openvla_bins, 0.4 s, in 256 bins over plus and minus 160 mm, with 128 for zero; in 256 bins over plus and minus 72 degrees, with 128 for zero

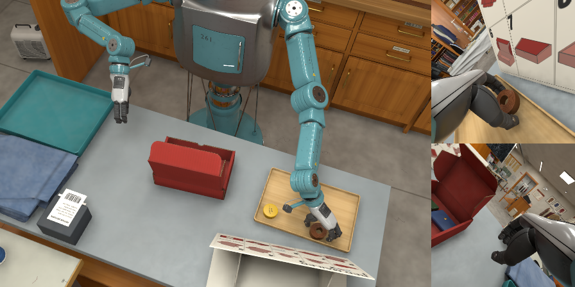R -300 -94 1438, -5 73 68, -5 68 -73, 30, tips 15 24 125, 21 70 125, 4 70 126. L 335 284 1420, -3 57 82, -81 -49 32, 63, tips 16 -8 124, 21 -86 125, 4 -87 125. Base. Camera 1337, 3 -57 -82

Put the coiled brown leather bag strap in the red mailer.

128 128 128 128 128 128 82 128 128 128 128 128 128 128 128 128 128 128 128 128 128 128 131 128 125 128 128 133 128 128 133 128 128 128 128
